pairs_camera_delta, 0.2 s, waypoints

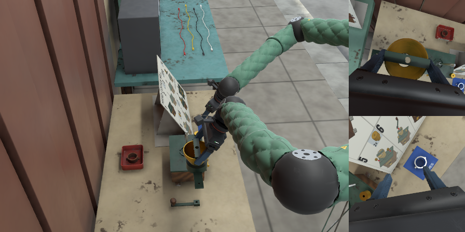R 164 -16 1692, -32 51 80, 66 -49 57, 76. L 79 121 1251, -51 68 53, -4 -64 77, 94. Camera 1220, -3 -77 -64

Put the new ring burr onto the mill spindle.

R: position x=+16 y=+21 z=+47 rotation rx=+1.7 ry=+9.4 rz=+8.2 | L: position x=-1 y=+0 z=-1 grip=-10
